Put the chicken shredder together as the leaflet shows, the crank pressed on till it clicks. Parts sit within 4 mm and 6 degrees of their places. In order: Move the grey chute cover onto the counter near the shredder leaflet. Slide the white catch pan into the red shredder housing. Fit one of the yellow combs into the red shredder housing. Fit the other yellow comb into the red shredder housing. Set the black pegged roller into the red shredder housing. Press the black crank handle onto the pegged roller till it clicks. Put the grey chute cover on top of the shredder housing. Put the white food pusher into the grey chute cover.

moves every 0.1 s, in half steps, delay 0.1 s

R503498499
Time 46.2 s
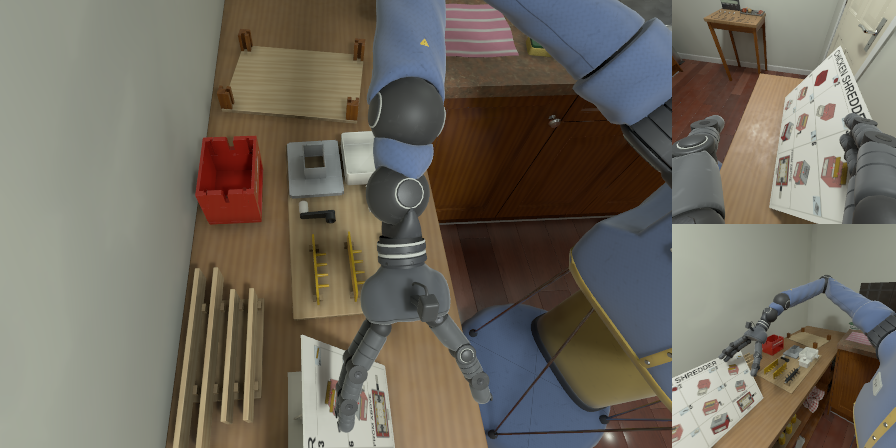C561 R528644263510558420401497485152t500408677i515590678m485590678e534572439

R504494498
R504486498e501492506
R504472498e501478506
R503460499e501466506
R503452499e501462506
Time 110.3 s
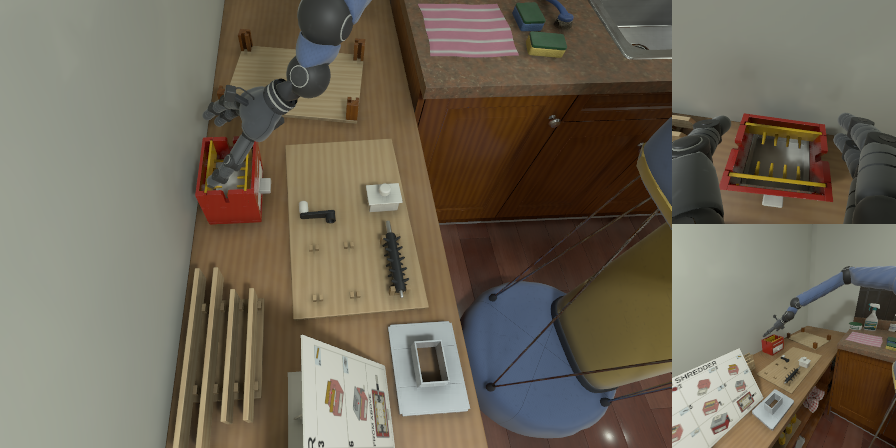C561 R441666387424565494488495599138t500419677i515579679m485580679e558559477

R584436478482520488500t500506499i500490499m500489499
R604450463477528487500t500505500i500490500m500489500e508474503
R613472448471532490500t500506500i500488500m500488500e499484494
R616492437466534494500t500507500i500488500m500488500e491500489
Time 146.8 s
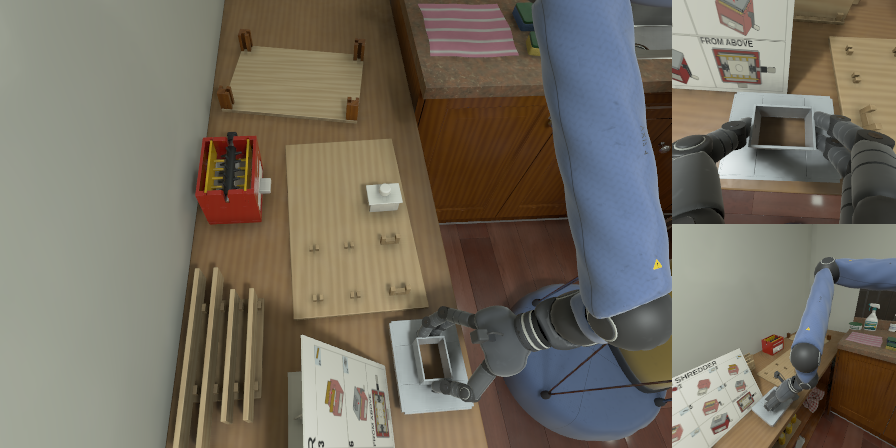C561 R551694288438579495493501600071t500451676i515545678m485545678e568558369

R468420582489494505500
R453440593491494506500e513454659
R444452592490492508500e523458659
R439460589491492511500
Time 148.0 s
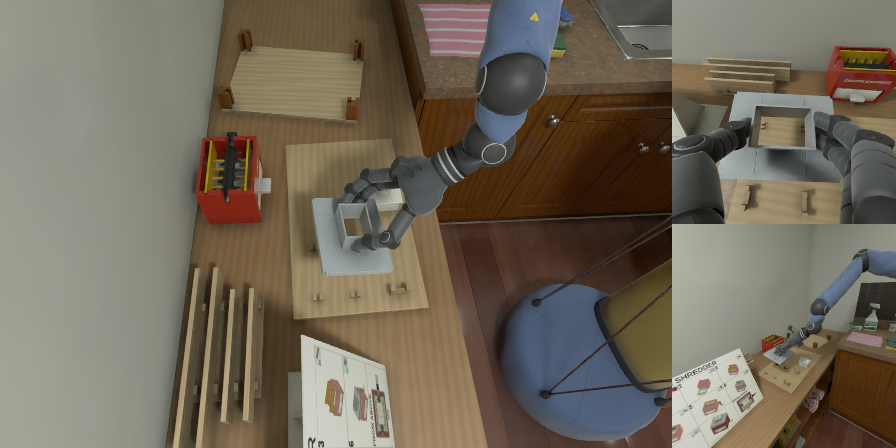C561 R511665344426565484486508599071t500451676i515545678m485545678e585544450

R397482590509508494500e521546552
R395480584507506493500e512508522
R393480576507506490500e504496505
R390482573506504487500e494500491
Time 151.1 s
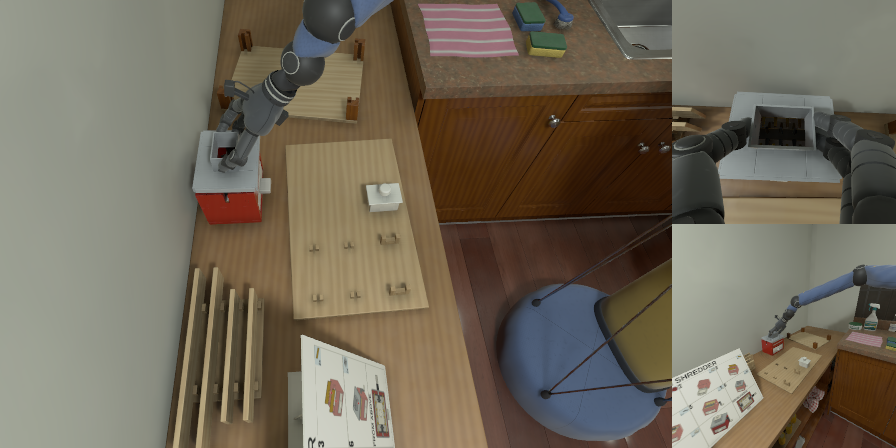C561 R445671390435576493494504600071t500451676i515545678m485545678e584561454

R498496489
R496496492
R497498493501500498500
R499502494503500495500
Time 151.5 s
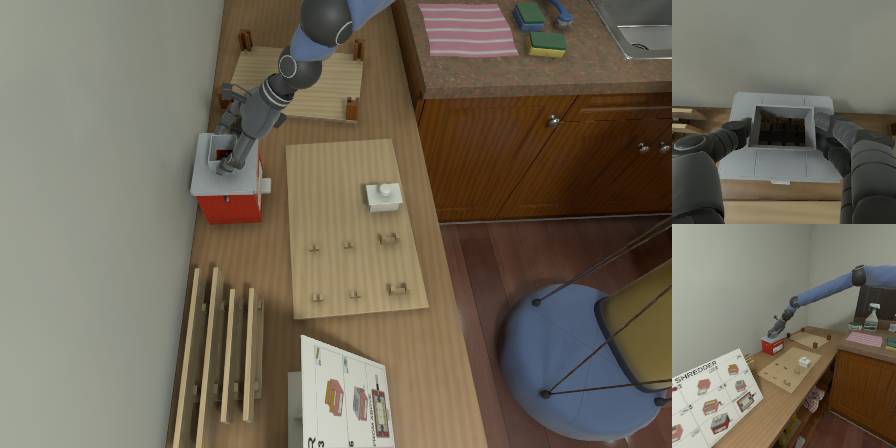C561 R444671389436576493494504600071t500451676i515545678m485545678e583562453

R499504494506500494500
R501506496506500494500
R502504497
hold
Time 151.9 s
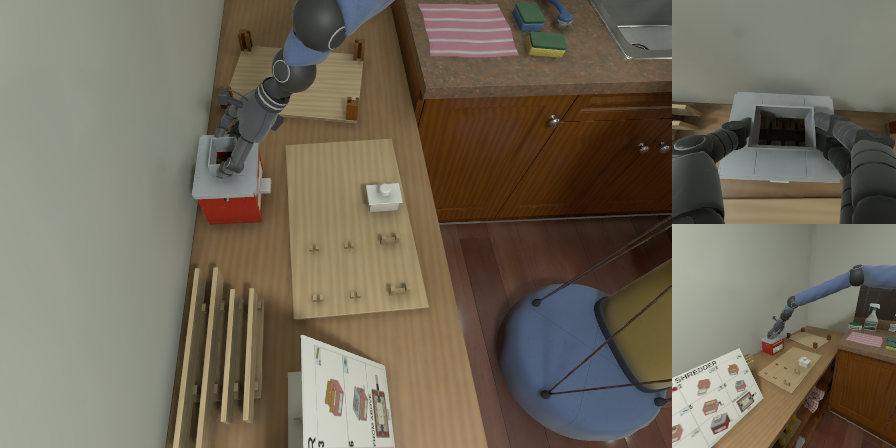C561 R444673389439579496494501600071t500451676i515545678m485545678e581561449

R503498499
hold
Rt500525495i500480496m500479496
Rt500509499i500493499m500493499
R504496498t500499500i500501500m500501500
R504494498t500498500i500502500m500502500
R506490499t500497500i500503500m500503500
R510480499t500496500i500503500m500503500
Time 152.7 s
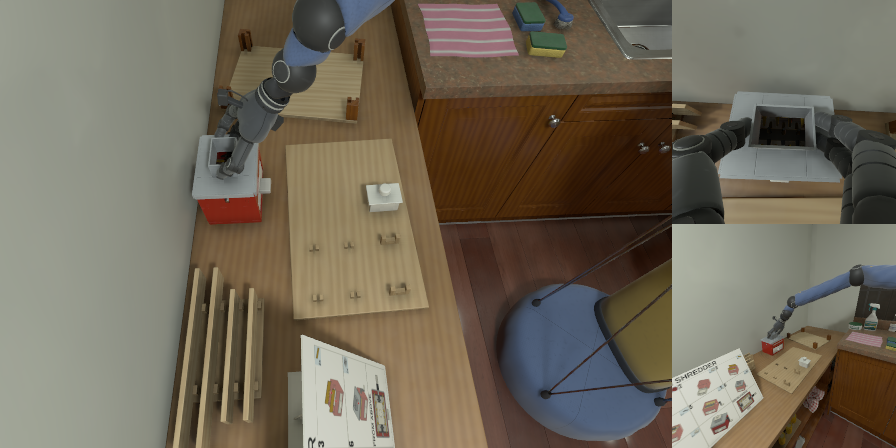C561 R444673389439579496494501600077t500449676i515548678m485548678e581561449

R514470500t500490500i500512500m500511500
R519460500t500492500i500510500m500510500
R522456500t500495500m500507500
R517458499t500499500
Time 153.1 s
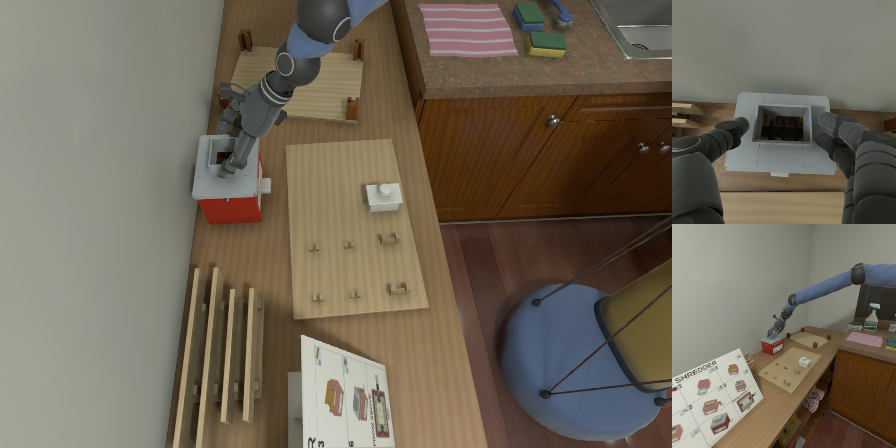C561 R446669389439579496494501600093t500441676i515556678m485556678e583558451

R514470497
R508482498
hold
hold
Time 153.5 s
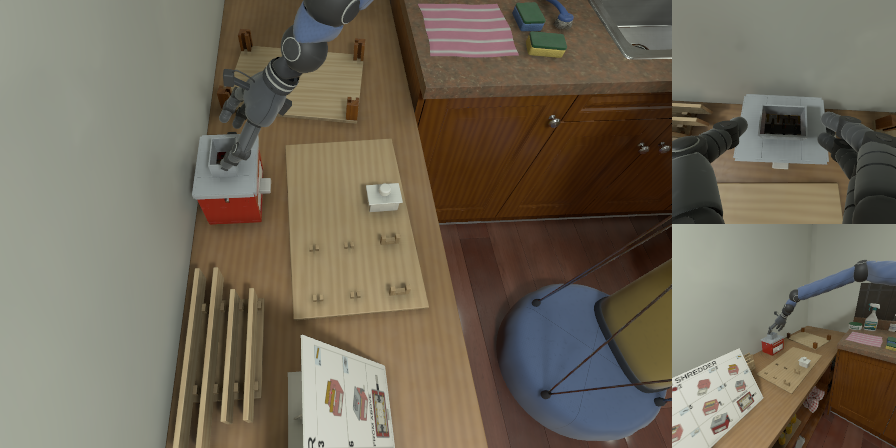C561 R449662389439579496494501600096t500440676i515558678m485558678e585555453

hold
R510480499501502498500t500509500i500492500m500492500
R523462498501506498500t500513500i500488500m500488500e506480502
R550450492502514501500i500488500m500488500e512472510
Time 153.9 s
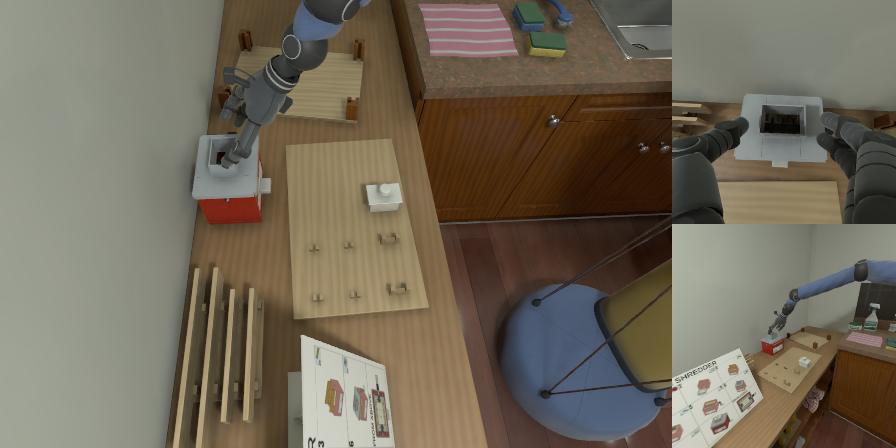C561 R450660389439579497495501600088t500444676i515555678m485555678e585554454

R579454485501522503500t500511500i500488500m500488500e513472513
R606472477499530504500t500511500i500488500m500488500e515482517
R620494471496534507500t500511500i500488500m500488500e508492510
R625516470494538506500t500503500i500497500m500497500e500502500
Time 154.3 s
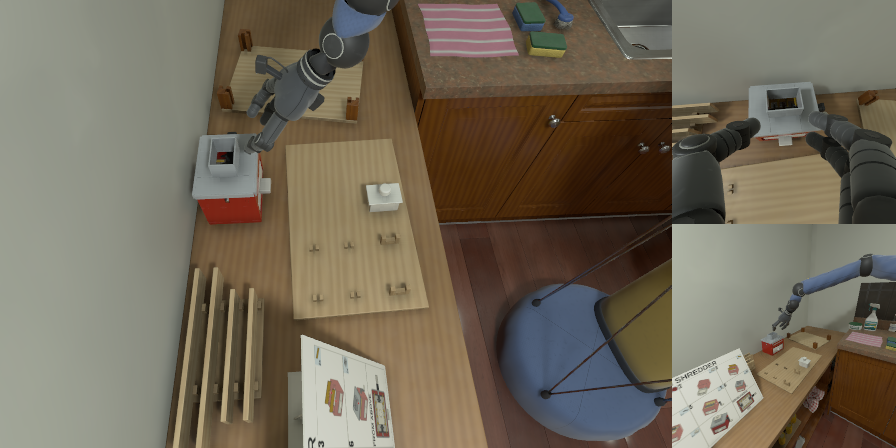C561 R467653386437577506512502599058t500459677i515540678m485539678e589548458

R624522469492540502500t500513497i500490498m500490498e485504478
R622528468494546494500t500502500i500498500m500498500e469500446
R616530466499550487500t500512497i500490498m500490498e453498412
R599530469507550486500t500497502i500501501m500501501
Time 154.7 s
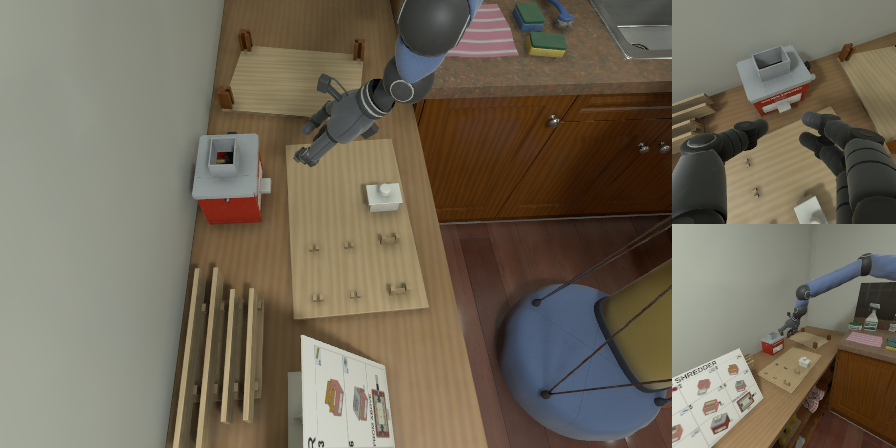C561 R492658381441578520540507591042t500468675i515532678m485532678e587547455

R581526475512548486500
R572524478514544485500t500495502e453482371
R565524481516542487500e461456352
R561522483518540488500e470444342
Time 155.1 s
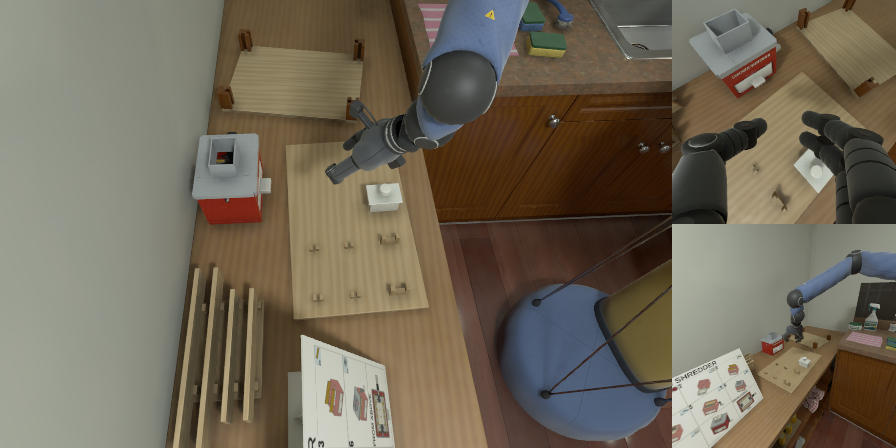C561 R509665377457581541567498575044t500466677i515533678m485533678e578545433

R559522484517538489500e477456341
R562528486518538490500e482476342
R569538490523540491500e485496337
R570548496524540492500e488516339
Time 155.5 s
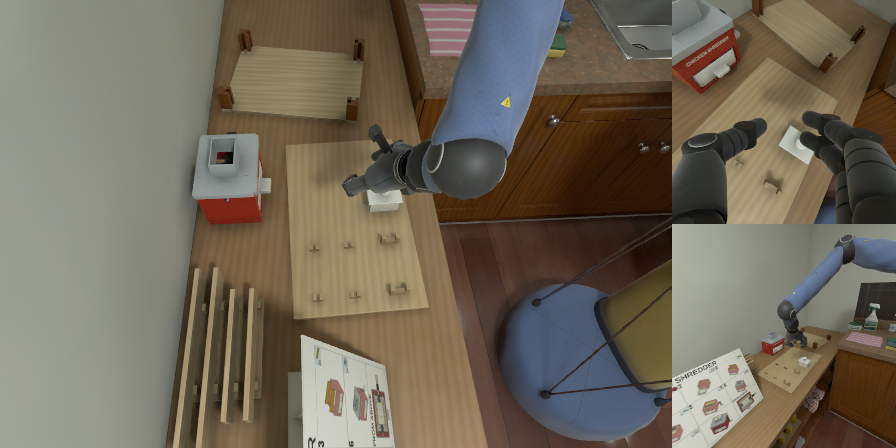C561 R522671375476577559583485553044t500466677i515533678m485533678e573534403

R555554503519536496500e493528366
R537556513514526497500e489548414
R521544516508514498500e487554465
R508530513
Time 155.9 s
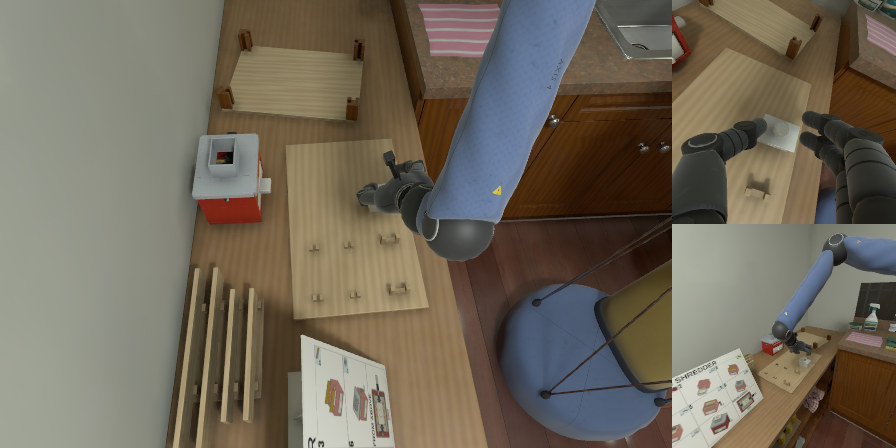C561 R532683377492569572592477532044t500466677i515533678m485533678e571538377

R503514507500502500500
R503504502
hold
hold
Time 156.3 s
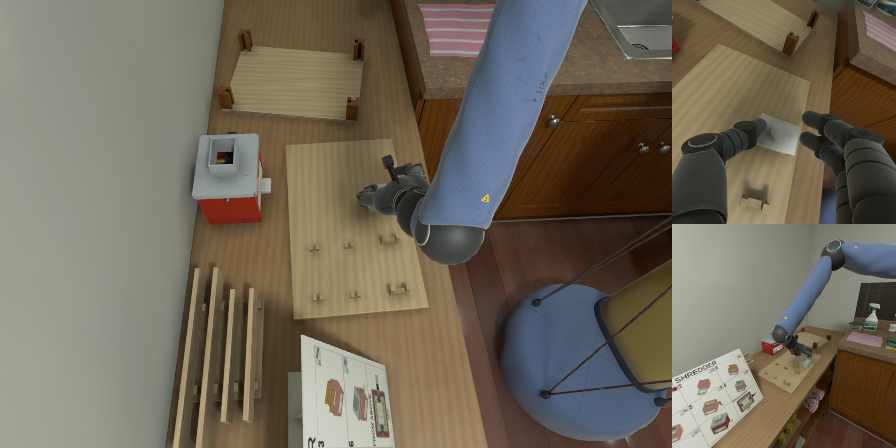C561 R532686378493569572593477530044t500466677i515533678m485533678e570543377

hold
R501498498
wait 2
R502500501t500506500i500495500m500495500
R502506504502500501500
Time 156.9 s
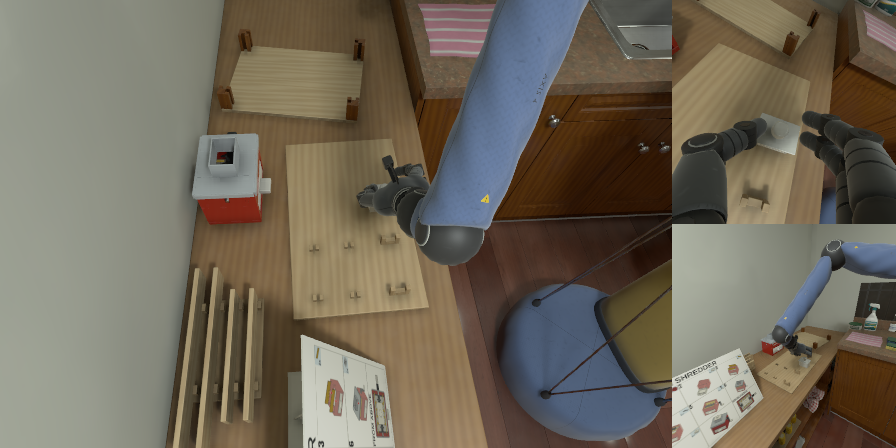C561 R532686378493569572593477530044t500466677i515533678m485533678e570543377

R502512508t500506500i500495500m500495500
R502516508t500506500i500495500m500495500
R501518510t500506500i500495500m500495500e493528514
R501520510t500506500i500495500m500495500
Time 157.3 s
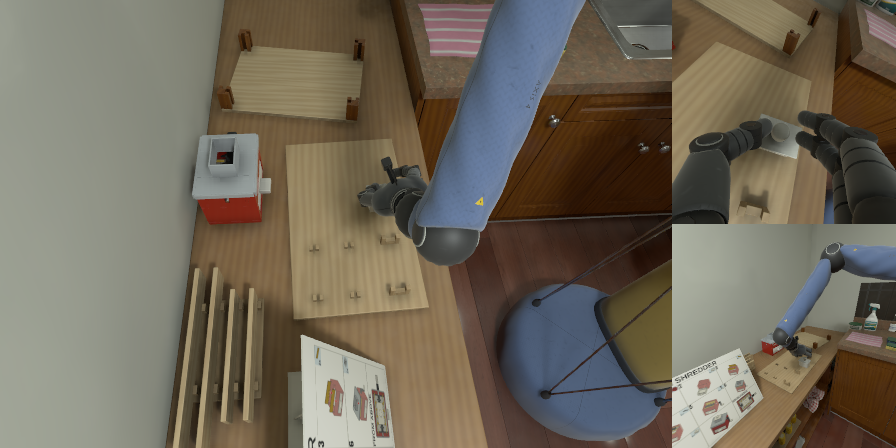C561 R532689380493568573593477530029t500474677i515526678m485526678e570545377

R502516508t500506500i500495500m500495500
R503510507t500506500i500495500m500495500
R503506502t500501500i500495500m500495500
Rt500499500i500495500m500499500
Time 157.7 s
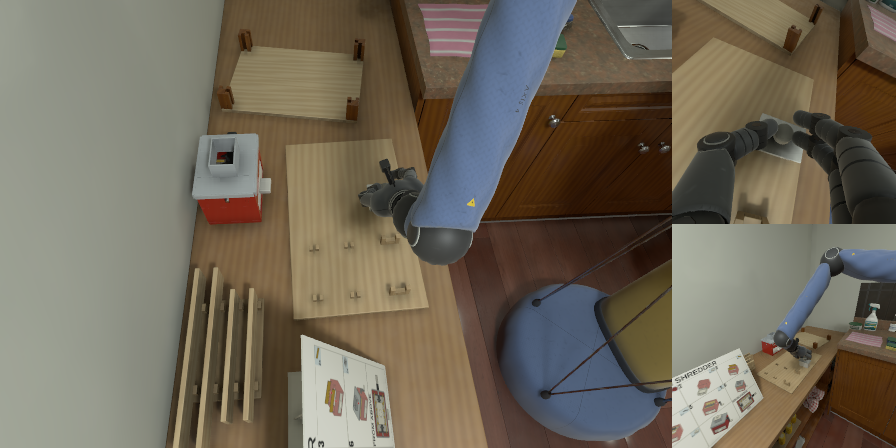C561 R532693382493568573593477530018t500481677i515520678m485522679e569549379

Ri500495500
Ri500494500
Ri500494499
Ri500494499
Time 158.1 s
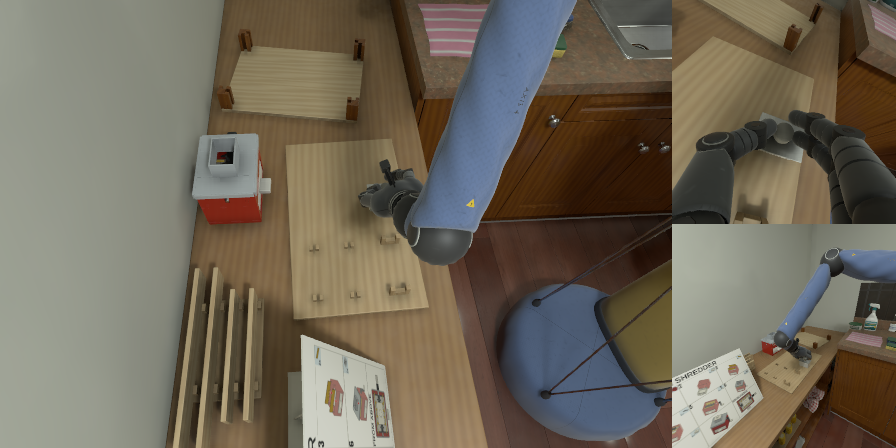C561 R532693382493568573593477530016t500479677i515514678m485522679e569550379

Ri500495500
Ri500496500
Rt500505498i500499499m500496498
Rt500512496i500495497m500490497
Rt500518493i500490495m500485495
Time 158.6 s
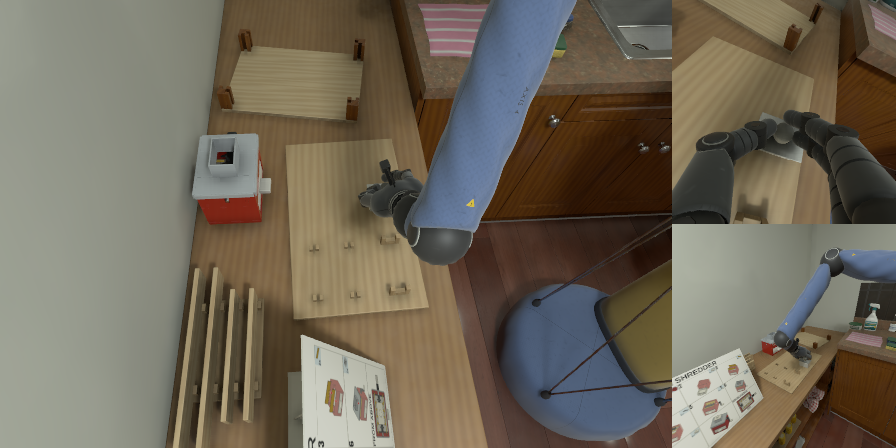C561 R532693382493568573593477530013t500480677i515508678m485522679e569550379

Rt500519492i500489495m500483494
R503498499m500481493
Rm500479493
R502500501
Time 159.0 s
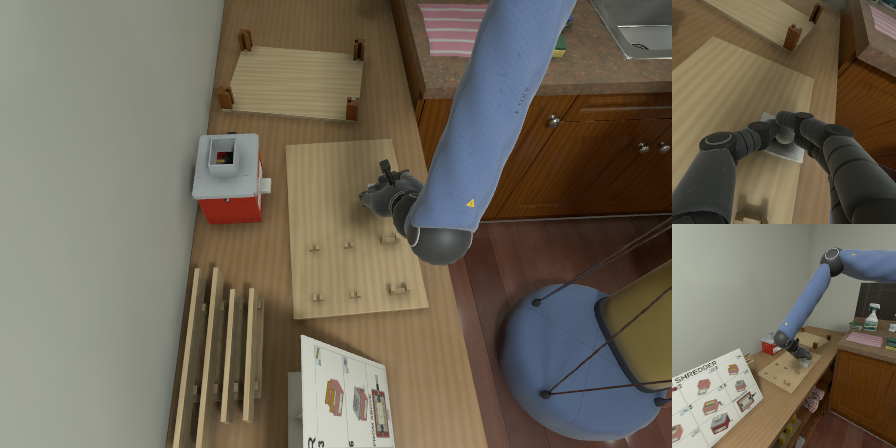C561 R532693382493568573593477530004t500484676i515498673m485523679e569550379

hold
hold
hold
R503482499
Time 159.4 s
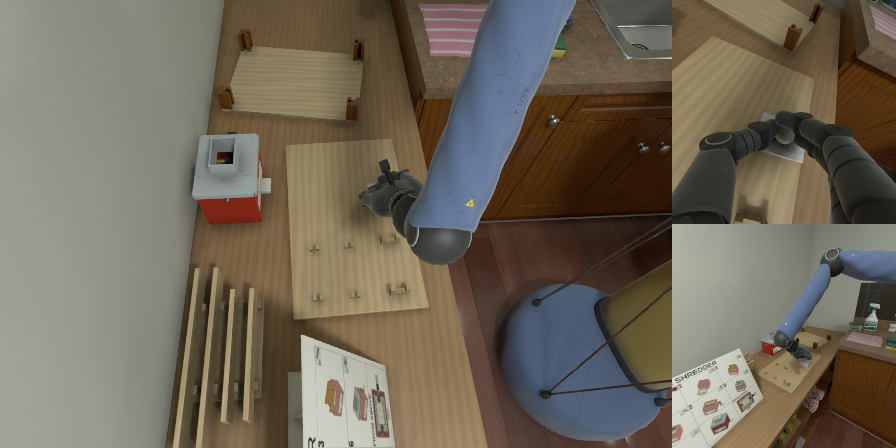C561 R532693382493568573593477530004t500484676i515498673m485523679e568550379

R500458500499496502500
R493424500493486503500
R483400501487472501500
R462392504481456504500
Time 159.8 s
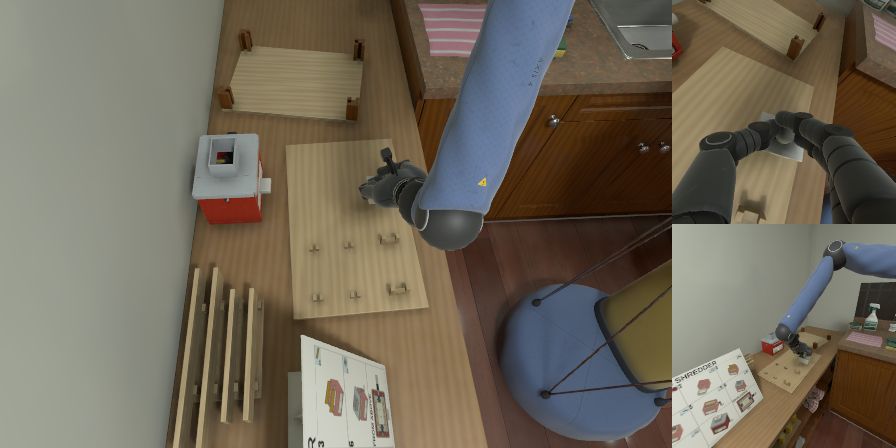C561 R530683382488570570590479537004t500485675i515498673m485523679e570542383

R442400508477446509500
R430418509478440512500t500515494m500477492
R425434508480438513500e551436637
R421446508485438516500e550464643
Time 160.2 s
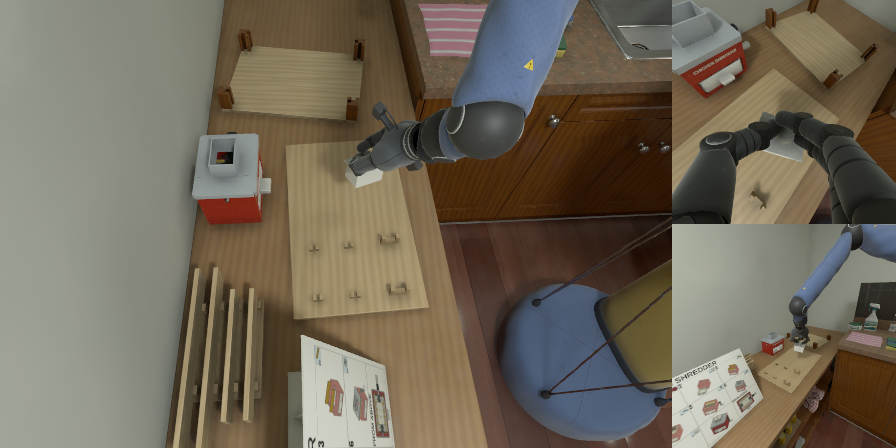C561 R517665383460578549570491571004t500485676i515498673m485523679e579520405

R421452508488440518500e548492653
R418456508492442519500e544516651
R412458509498444518500e542530643
R404460508505446518500e537552632
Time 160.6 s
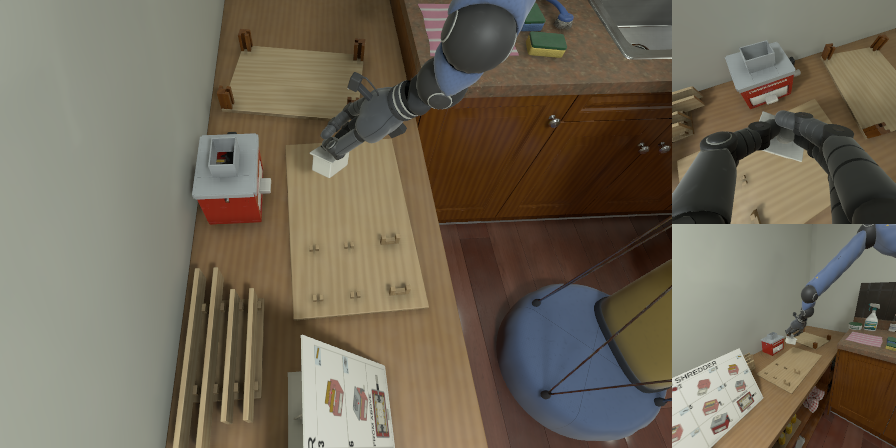C561 R499655384436574522535503594004t500485676i515498673m485523679e589515433

R392462508513448516500e525582622
R382464508521454509500e510602598
R372464509526462500500e490606558
R370466508527466496500e478602526
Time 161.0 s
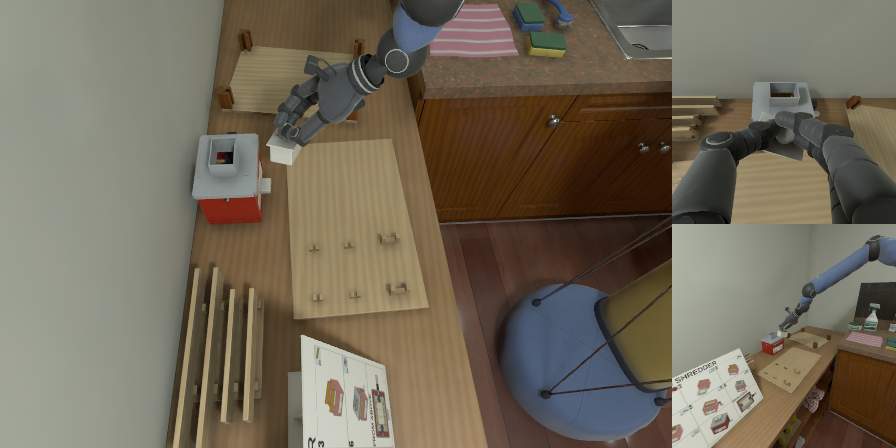C561 R476647386427568507502492600004t500485676i515498673m485523679e594528455

R373472507519466496500e476588511
R384486510513466499500e479560496
R405504509507472504500
R433522507504478508500
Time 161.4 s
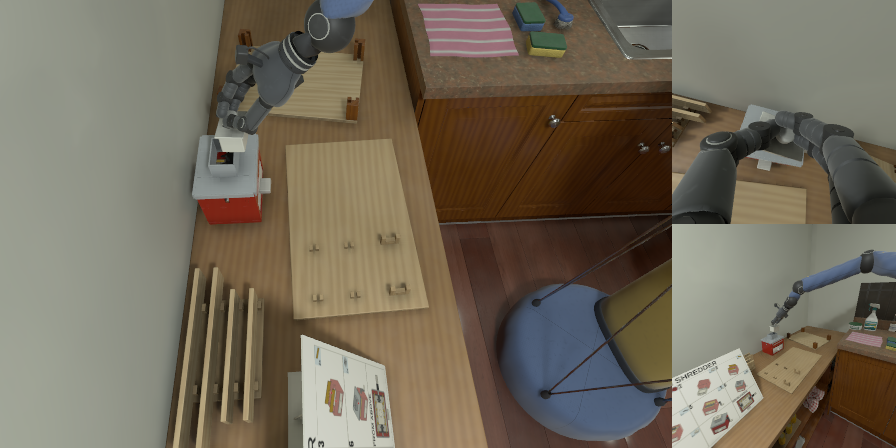C561 R450643388428570499479479596004t500485676i515498673m485523679e590543457

R467530502501486506500
R490528501t500514494m500477490
R501516498
hold
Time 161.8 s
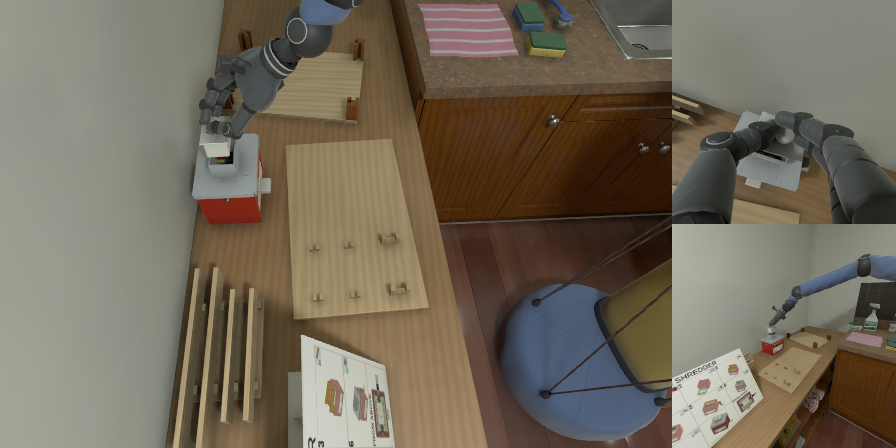C561 R443649388427568494472478593004t500485676i515498673m485523679e587548456

R504500498
hold
hold
hold
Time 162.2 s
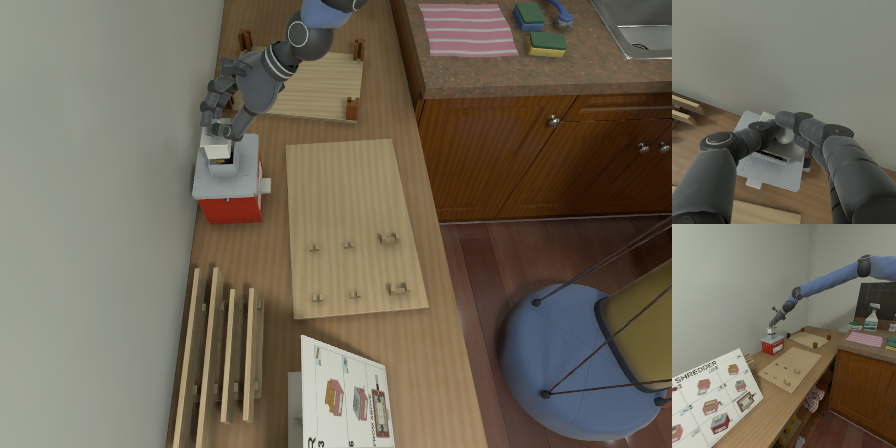C561 R443650388427568494472478594004t500485676i515498673m485523679e587549456

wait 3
R502494497
hold
hold
R504496498
hold
R504496498502500501500
R506498494508502503500
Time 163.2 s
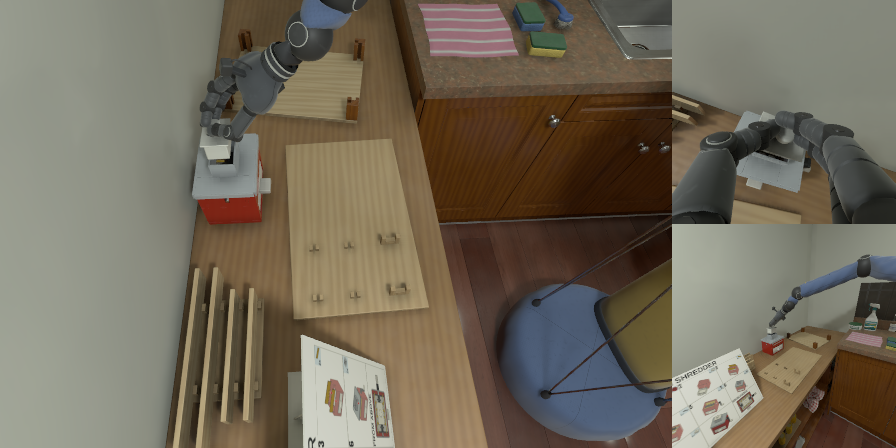C561 R443650388427568494472478593004t500485676i515498673m485523679e587549456

R507502490512502503500
R507504486514502504500
R505506492509504504500
R505506496
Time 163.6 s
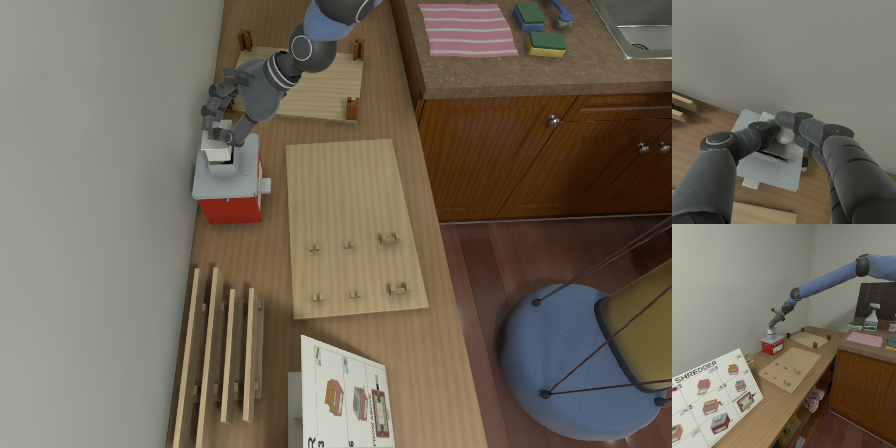C561 R444651386425566500474470592004t500485676i515498673m485523679e586548452

R503508499
R502506501500500500500
R503506499
R504506498
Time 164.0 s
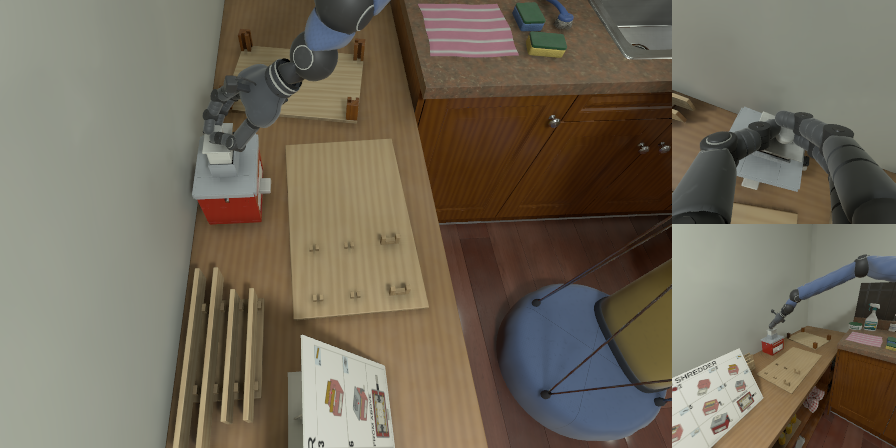C561 R444653387425566501475469592004t500485676i515498673m485523679e585549451

R504506498
R501506498t500513494m500476490
R503506499
R504508498
